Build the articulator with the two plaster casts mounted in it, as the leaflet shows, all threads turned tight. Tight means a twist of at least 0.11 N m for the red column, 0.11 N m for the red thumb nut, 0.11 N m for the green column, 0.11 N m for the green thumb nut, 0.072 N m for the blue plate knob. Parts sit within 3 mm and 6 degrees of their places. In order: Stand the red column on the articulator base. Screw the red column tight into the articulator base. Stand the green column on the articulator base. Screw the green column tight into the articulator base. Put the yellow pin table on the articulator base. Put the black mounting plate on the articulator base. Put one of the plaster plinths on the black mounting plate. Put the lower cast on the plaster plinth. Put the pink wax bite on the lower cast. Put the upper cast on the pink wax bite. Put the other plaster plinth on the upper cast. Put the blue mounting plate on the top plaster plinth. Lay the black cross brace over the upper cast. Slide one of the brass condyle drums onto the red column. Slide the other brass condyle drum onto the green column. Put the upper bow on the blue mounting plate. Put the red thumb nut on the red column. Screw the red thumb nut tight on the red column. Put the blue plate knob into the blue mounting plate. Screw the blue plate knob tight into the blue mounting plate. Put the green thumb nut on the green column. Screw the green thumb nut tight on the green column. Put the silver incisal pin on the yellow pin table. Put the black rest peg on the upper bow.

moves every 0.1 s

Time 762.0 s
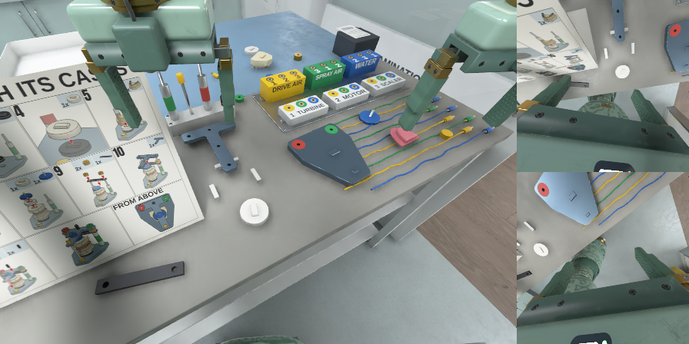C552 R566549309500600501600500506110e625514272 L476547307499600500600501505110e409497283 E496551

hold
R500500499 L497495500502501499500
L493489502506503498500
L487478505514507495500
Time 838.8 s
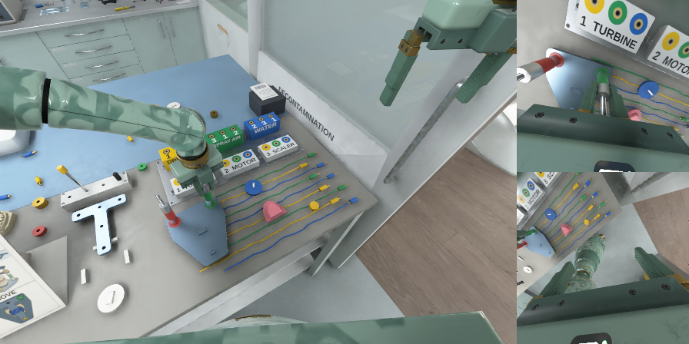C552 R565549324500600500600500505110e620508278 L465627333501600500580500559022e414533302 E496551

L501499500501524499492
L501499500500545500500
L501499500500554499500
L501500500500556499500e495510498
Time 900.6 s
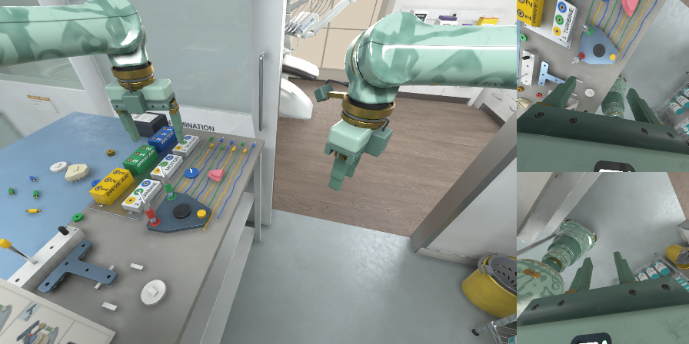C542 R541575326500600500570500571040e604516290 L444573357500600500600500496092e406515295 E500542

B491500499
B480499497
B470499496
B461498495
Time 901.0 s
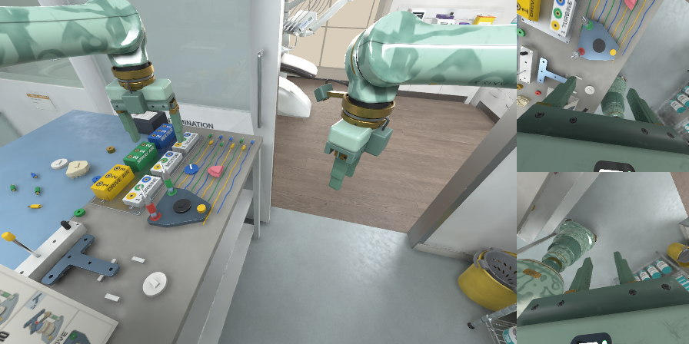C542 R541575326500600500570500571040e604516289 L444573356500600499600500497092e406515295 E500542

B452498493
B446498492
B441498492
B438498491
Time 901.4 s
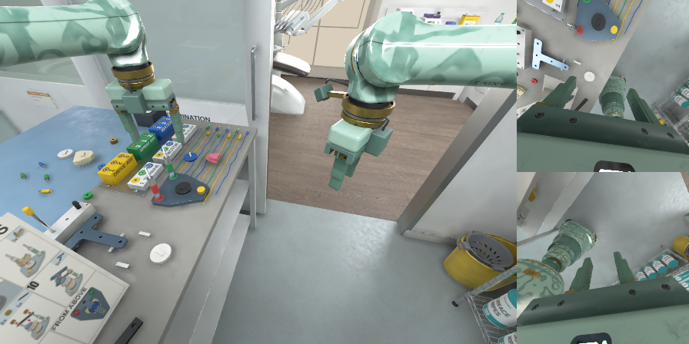C542 R541574326500600500570500571040e604516290 L444573357500600499600500496092e406515295 E500542

B434498491
B433498491
B435497491
B439497491
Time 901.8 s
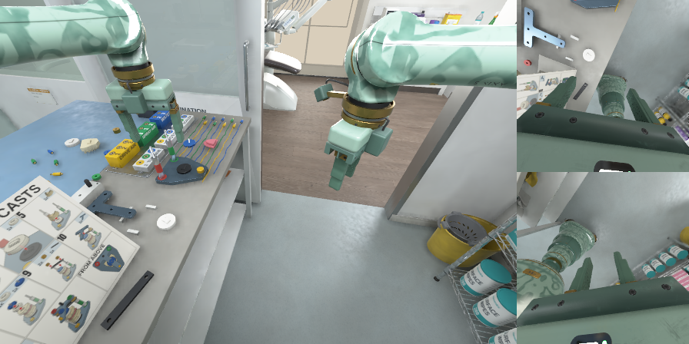C542 R541574326500600500570500571040e604516291 L444572357500600500600500496092e406515296 E500542

B442498492
B449499493
L499500501 B456498494
B465498495
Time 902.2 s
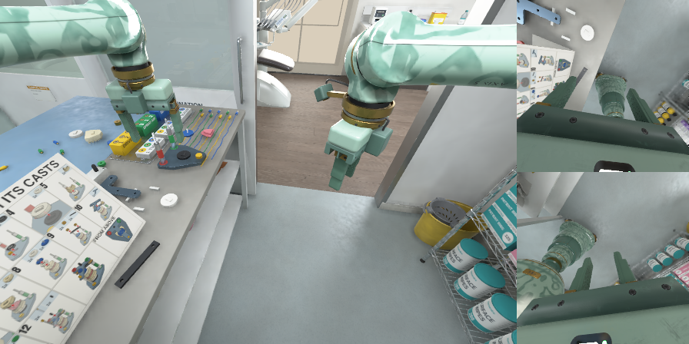C542 R541574326500600500570500571040e604516291 L444572357500600500600500497092e406516296 E500542

B474499496
B484500498
L499501502500500500500
B497502499
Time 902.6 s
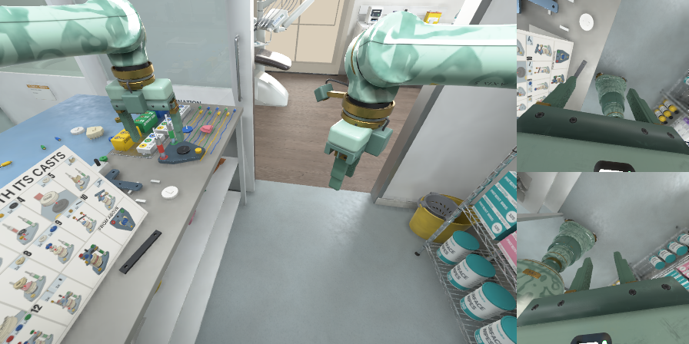C542 R541574326500600500570500571040e604516291 L444572357500600500600500496092e406515296 E500542

B495507499
B491512498
B486516497
B482519496
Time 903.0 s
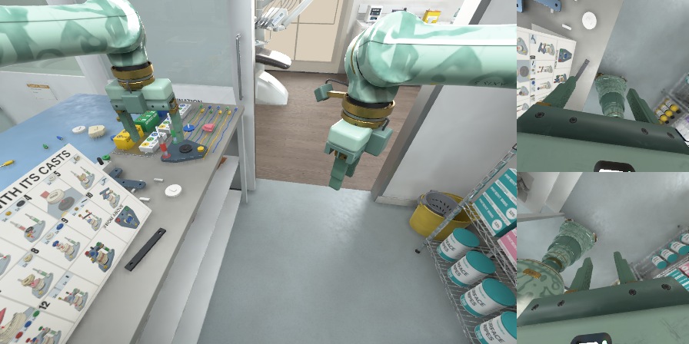C542 R541574326500600500570500571040e604516290 L444572356500600500600500496092e406515295 E500542

B480523496
B477527495
B474530494
R498499498 B472532494
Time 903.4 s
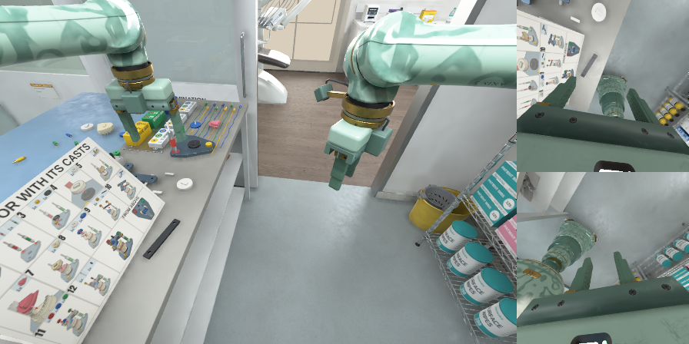C542 R541575326500600500570500571040e604516290 L444572356500600500600500496092e406515295 E500542

B470535494
B469536494
B468537493
B469537493
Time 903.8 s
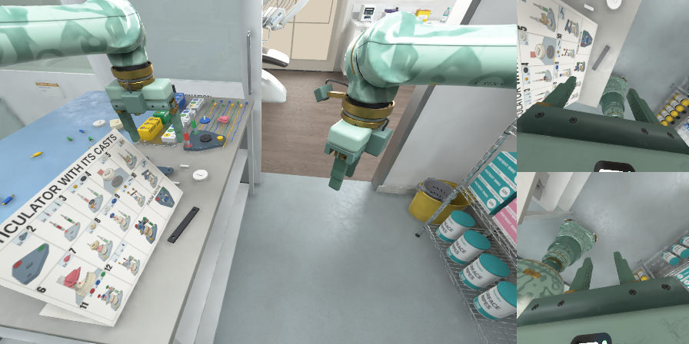C542 R541574326500600500570500571040e604516290 L444572357500600500600500496092e406515295 E500542

B469537494
B469536494
B469535493
B472533494
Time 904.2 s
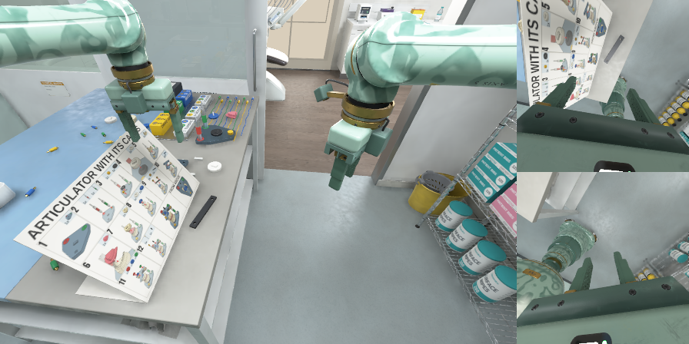C542 R541574326500600500570500571040e604516290 L444572357500600500600500496092e406515295 E500542

B474530495
B476528495
B480524495
B483520496
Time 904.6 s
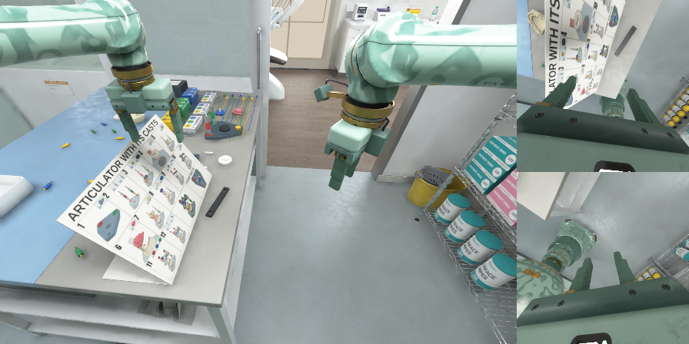C542 R541574326500600500570500571040e604516291 L444572357500600500600500496092e406515296 E500542

B485516497
B489512498
B493508499
hold
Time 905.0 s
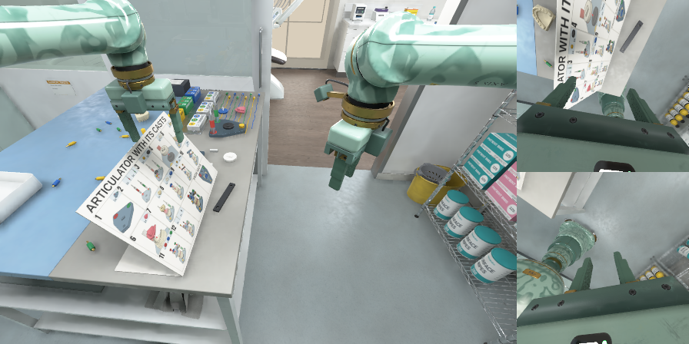C542 R541574326500600500570500571040e604516291 L444572357500600500600500496092e406515296 E500542

B502507499
B507518497
B510532495
B513544494
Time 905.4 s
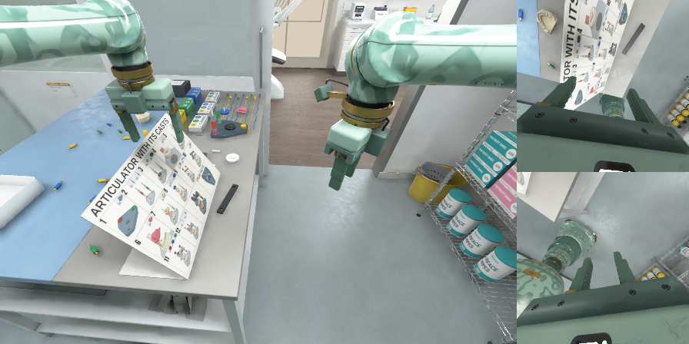C542 R541575326499600500570500571040e602516290 L443572357500600500600500496092e404515295 E500542

B516552493
B518554492
B518553491
B516550492
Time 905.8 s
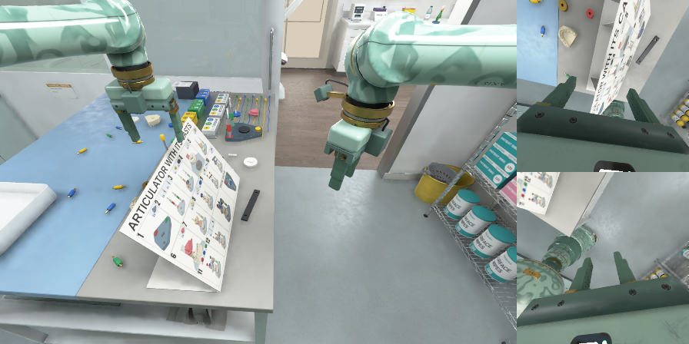C542 R541574326500600500570500571040e604516290 L444572357500600500600500497092e406515295 E500542

B513541494
B509529496
B505516498
hold
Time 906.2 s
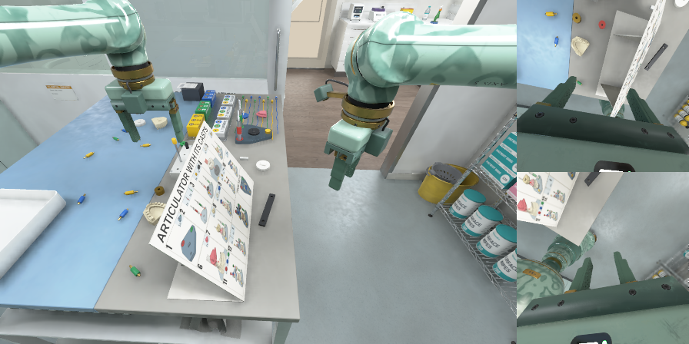C542 R542574326500600500570500571040e605516290 L444573357501600500600499496092e407515295 E500542

B500500500
B500501499
B501503499
B501504500
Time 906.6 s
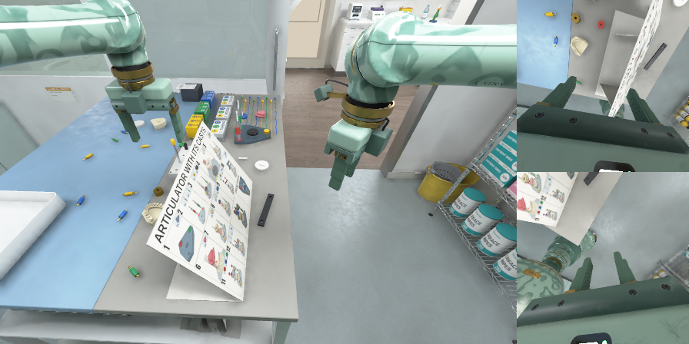C542 R541574326500600500570500571040e604516290 L444572357500600500600500496092e406515295 E500542

B501504500
B502505499
B502506499
B502507499
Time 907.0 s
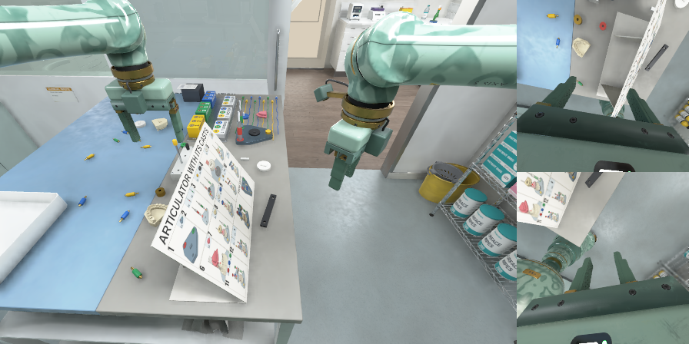C542 R541574326500600500570500571040e603516290 L444572357500600500600500496092e405515295 E500542

B502507499
B503507499
B503508499
B503509498
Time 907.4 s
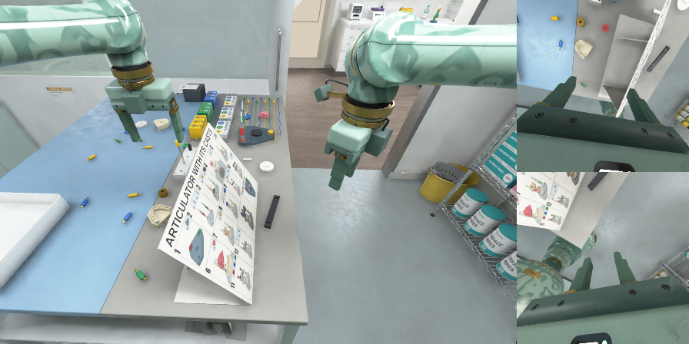C542 R541574326500600500570500571040e604516290 L444572357500600500600500496092e406515295 E500542

B503509498
B503510499
B503510499
B503510498
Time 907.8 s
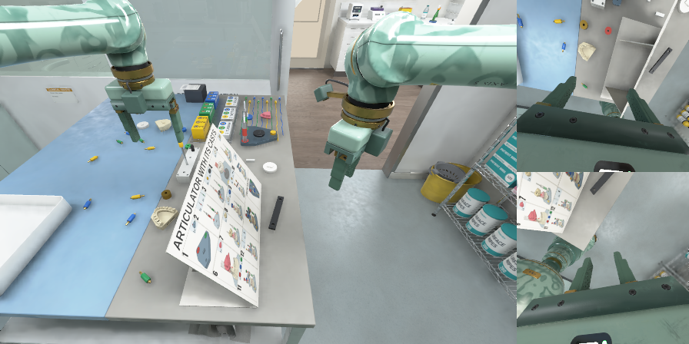C542 R541574326500600500570500571040e604516290 L444572357500600500600500496092e406515295 E500542

B503510498
B503510499
B503510499
B503510499
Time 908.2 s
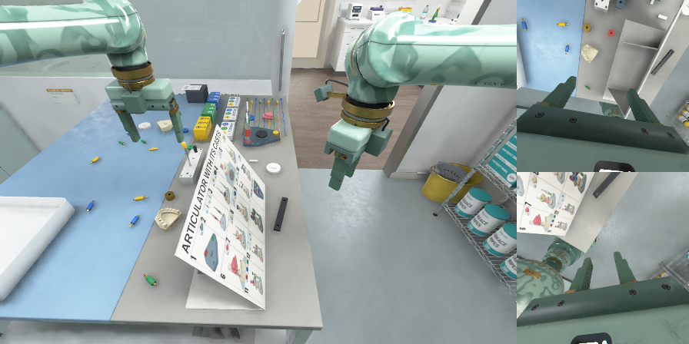C542 R541574326500600500570500571040e604516290 L444572357500600500600500496092e406515295 E500542

B503510498
B503509498
B503509499
B503509499
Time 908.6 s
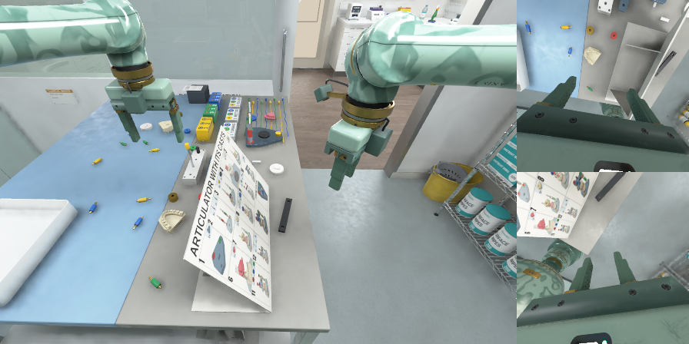C542 R541574326500600500570500571040e604516290 L444572357500600500600500496092e406515295 E500542

B503508499
B502507499
B502507499
B502507499
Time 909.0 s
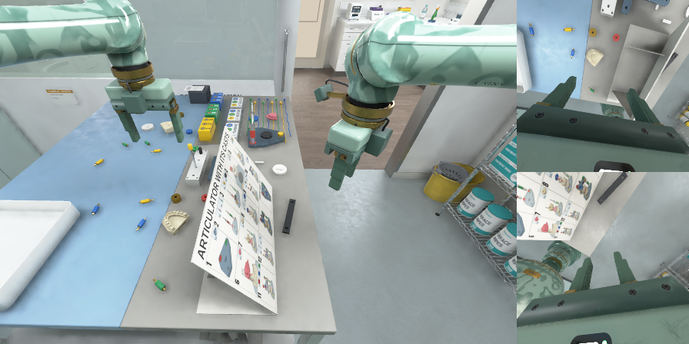C542 R541574326500600500570500571040e604516290 L444572357500600500600500496092e406515295 E500542

B502506499
B501505499
B501504499
B501503500
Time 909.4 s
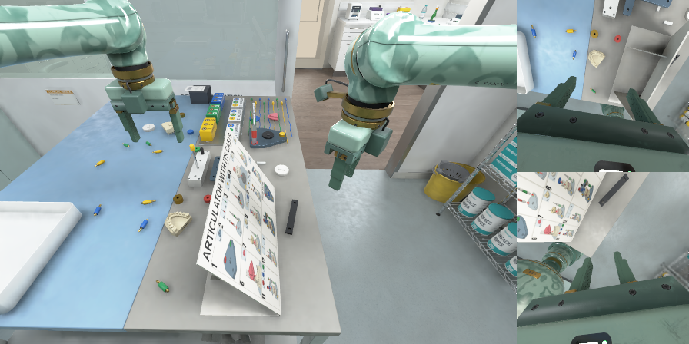C542 R541574326500600500570500571040e604516290 L444572357500600500600500496092e406515295 E500542

hold
B501501500
hold
hold
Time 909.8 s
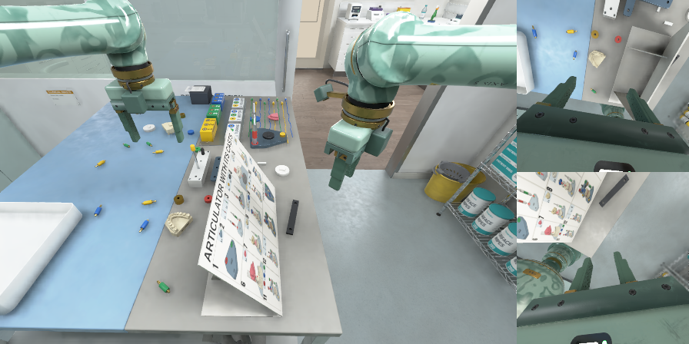C542 R541574326500600500570500571040e604516290 L444572357500600500600500496092e406515295 E500542

hold
hold
hold
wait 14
E507507
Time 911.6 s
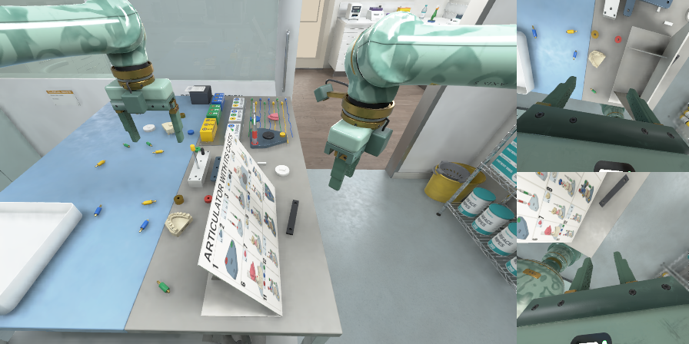C542 R541574326500600500570500571040e604516290 L444572357500600500600500496092e406515295 E500542

E530527
E561554
E588578
E598587
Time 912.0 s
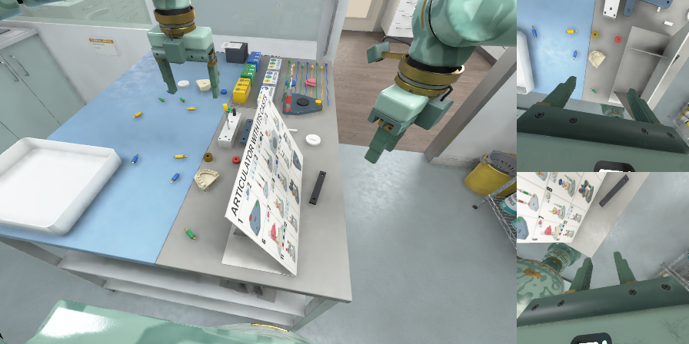C553 R561571318500600500583500555040e615512269 L472569368500600500597500476092e422512316 E512553

E587577
E557551
hold
hold
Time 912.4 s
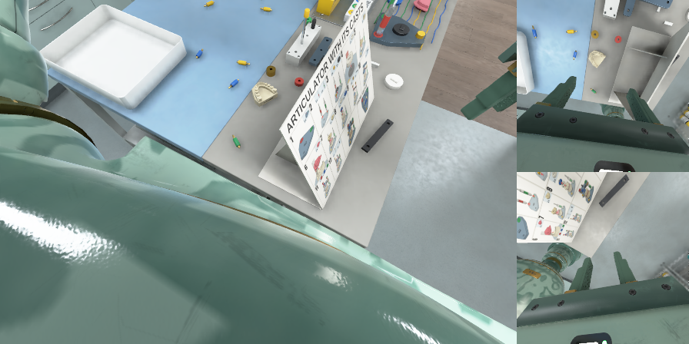C569 R584566300500600500596500528040e621507238 L514564375500600500585500448092e451507340 E529568

hold
hold
hold
hold
L499507500500501500500
